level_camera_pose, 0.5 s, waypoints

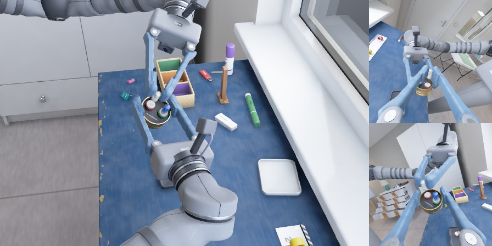R -57 506 615, -38 -8 92, 90 20 38, 55. L -47 459 603, -19 36 -91, -91 -41 2, 10. Camera 713, 0 67 75, 100 0 0
R486626404462492592590520538055 L488615401481536409409459502010

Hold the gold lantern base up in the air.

R486626404463492592590520538045 L488616401476533409410457508000
